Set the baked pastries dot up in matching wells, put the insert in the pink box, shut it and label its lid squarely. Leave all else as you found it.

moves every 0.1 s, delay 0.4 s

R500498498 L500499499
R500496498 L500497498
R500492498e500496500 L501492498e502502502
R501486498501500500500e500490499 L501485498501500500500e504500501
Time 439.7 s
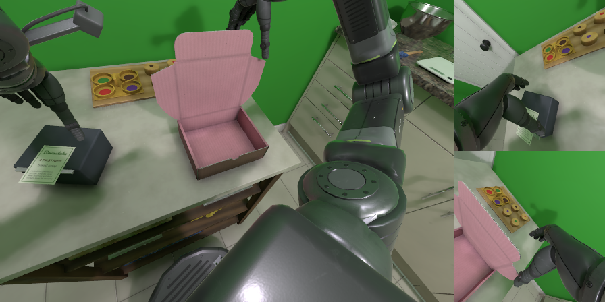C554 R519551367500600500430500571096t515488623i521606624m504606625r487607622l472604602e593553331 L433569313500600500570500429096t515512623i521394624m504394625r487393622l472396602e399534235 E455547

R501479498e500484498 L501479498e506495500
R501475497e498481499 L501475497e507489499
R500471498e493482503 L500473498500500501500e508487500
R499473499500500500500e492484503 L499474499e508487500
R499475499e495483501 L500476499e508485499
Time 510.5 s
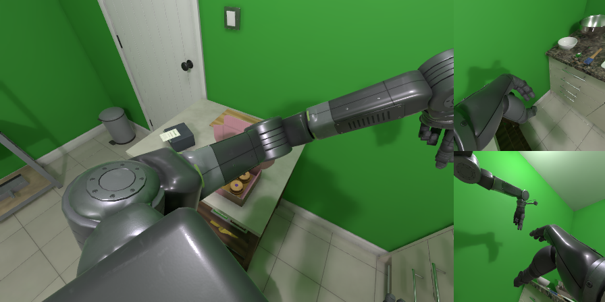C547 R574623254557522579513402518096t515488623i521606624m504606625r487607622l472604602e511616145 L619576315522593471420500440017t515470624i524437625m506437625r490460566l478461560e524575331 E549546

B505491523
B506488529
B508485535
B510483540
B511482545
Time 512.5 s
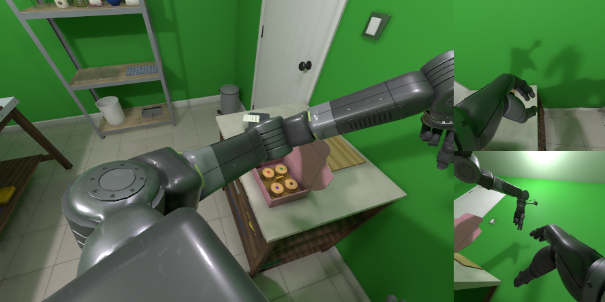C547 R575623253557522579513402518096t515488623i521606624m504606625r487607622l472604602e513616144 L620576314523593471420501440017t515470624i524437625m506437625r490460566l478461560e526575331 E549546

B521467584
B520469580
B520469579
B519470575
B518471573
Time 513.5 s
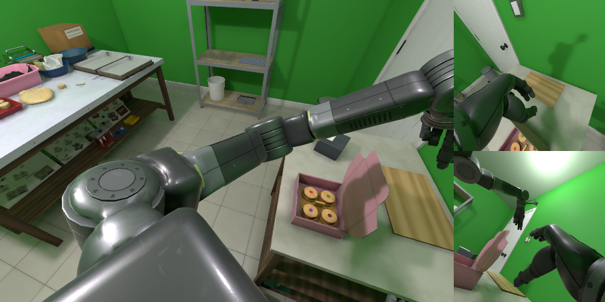C547 R575623253557522579513402518096t515488623i521606624m504606625r487607622l472604602e512616145 L620576314522593471420501440017t515470624i524437625m506437625r490460566l478461560e525575331 E549546

B511481546
B509484540
B508486534
B507489529
B505491522
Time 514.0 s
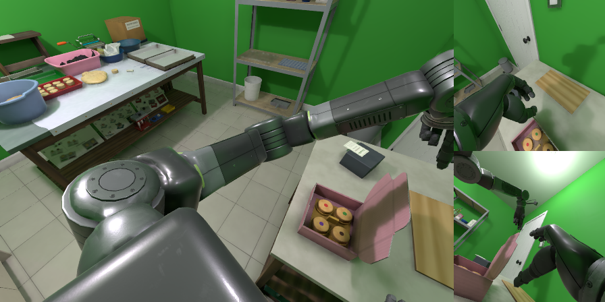C547 R575623253557522579513402518096t515488623i521606624m504606625r487607622l472604602e512616144 L619576314522593471420501440017t515470624i524437625m506437625r490460566l478461560e525575331 E549546

B503494515
B502496509
hold
hold
hold
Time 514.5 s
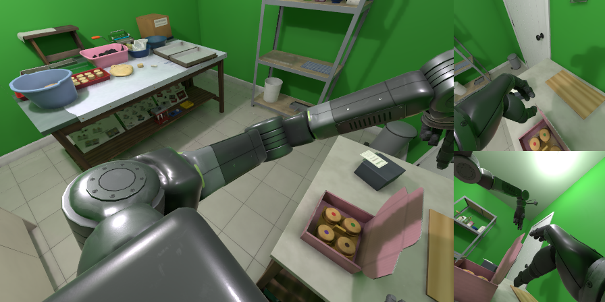C547 R575623253557522579513402518096t515488623i521606624m504606625r487607622l472604602e512616144 L619576314522593471420500440017t515470624i524437625m506437625r490460566l478461560e525575331 E549546

Lt500502501i500496501m500501499
Lt500513503i499484503m499511490
Lt500527502i497471502m499520472
Lt500535499i493466498m500518458
Lt500530496i493474495m501507464
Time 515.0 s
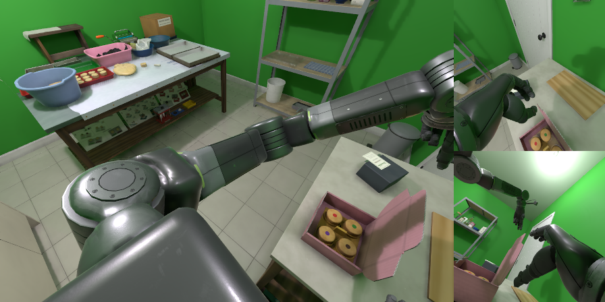C547 R575623253557522579513402518096t515488623i521606624m504606625r487607622l472604602e512616144 L620576314522593471420501440018t515470624i524436625m506437625r490460566l478461560e525575331 E549546

Li495486496m501500482
Lm501500494
Lm500499496
hold
Lm500499498
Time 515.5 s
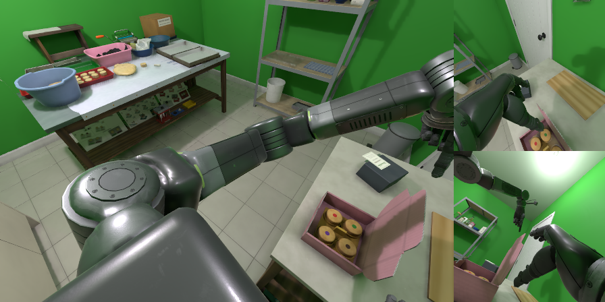C547 R575623253557522579513402518096t515488623i521606624m504606625r487607622l472604602e512616144 L620576314522593471420501440068t515510624i516396624m506457578r490460566l478461560e525575331 E549546

Rt502501500i500501499
Rt527518502i501506497m500506499r500502499
Rt554548492i503523488m500519496r499511496l498503498
Rt556576473i504530481m500534487r497525488l495507495
Rt524588456i504526480m500533484r496528484l491514489
Rt488571459m501522486l490516486
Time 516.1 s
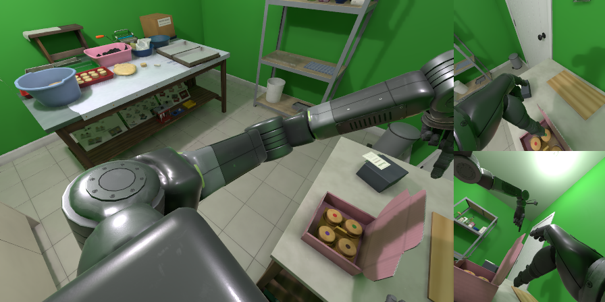C547 R575623253557522579513402518096t517489623i521606624m504607625r487607622l472604602e512616144 L620576314522593471420501440072t515512623i516394624m506456574r490460566l478461560e525575331 E549546

Rm501511491r498510492l493511489
Rt489513492i500501500m500505495r499506495l497504495
Rt495498503i495483515m499487509r500498501l499500499
Rt494483511i491451527m499442520r501462518l501486510
Rt484469512i491423523m501404494r505416505l508448512
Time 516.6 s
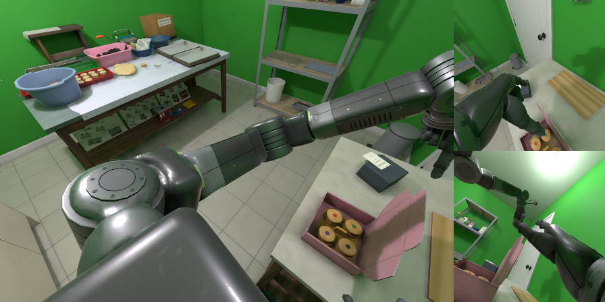C547 R575623253557522579513402518034t568594580i526640601m504647608r483637605l462619591e512616144 L620576314522593471420501440072t515512623i516394624m506456574r490460566l478461560e525575331 E549546

Rt470460504i496428508m502415460r506411469l515426485
Rt467459492i501456498m501455454r505443446l514440458
Rt472460492i501485497l512476460
Rt472458490i500493498r501498484
Rt474460491i499494498m501499498r500500496l501499494
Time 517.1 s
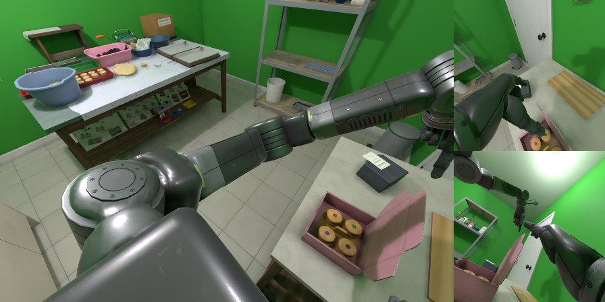C547 R575623253557522579513402518000t553587590i516579629m505568616r486575617l466581608e512616144 L620576314522593471420501440072t515512623i516394624m506456574r490460566l478461560e525575331 E549546

Rt473458490i498495498m501499498r500500499l500500496
Ri498497499m500500496
Rt493469495i498499499m500501497
Rt494485500i496506502
hold
